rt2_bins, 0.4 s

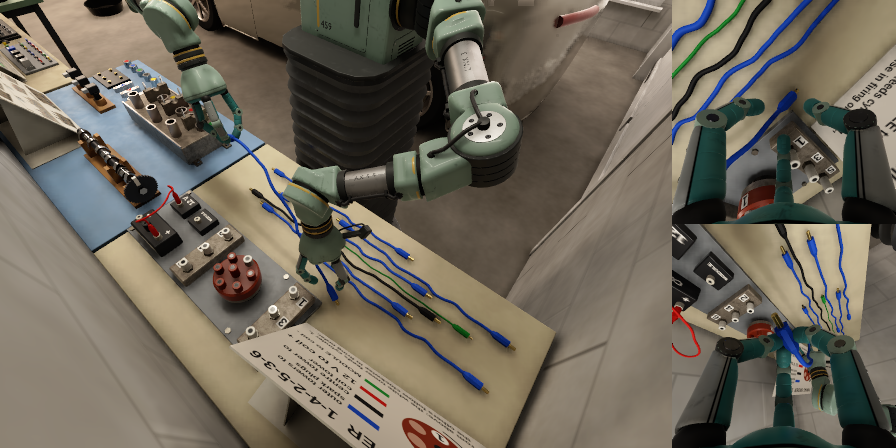R 453 -33 1075, 8 45 -89, -50 79 36, 11, tips 0 -10 142, 18 8 146, -9 5 143. L 488 314 899, 3 22 -97, 15 96 22, 52, tips 0 34 147, 29 -17 146, -29 -17 147. Base. Camera 733 536 1535, -46 -39 -80, -66 75 2

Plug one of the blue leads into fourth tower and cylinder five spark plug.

0 122 87 135 132 127 128 241 128 126 129 127 128 127 127 128 129 127 103 125 128 128 128 162 128 128 128 128 128 128 128 128 128 128 128 128
